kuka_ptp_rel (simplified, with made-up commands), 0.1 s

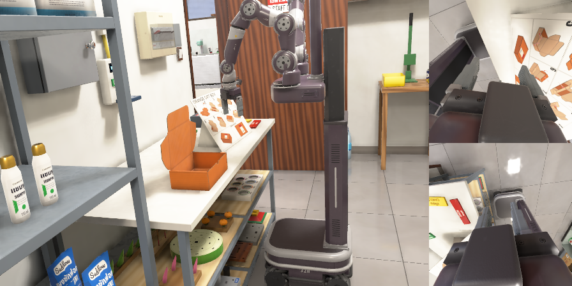R joints 87 22 -4 129 0 34 -1, 76 -508 1058, 0 0 -100, -100 -6 0, 42. L joints 2 -3 53 109 14 23 48, 322 177 970, -2 -9 -100, 89 -45 2, 84. Torso joints 776. Base. Camera -217 1960 1339, 33 -91 -27, -94 -32 -9

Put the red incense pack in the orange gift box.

L: PTP_REL {A1 -5.13, A2 1.20, A3 -0.42, A4 -0.69, A5 2.64, A6 -0.36, A7 4.18}
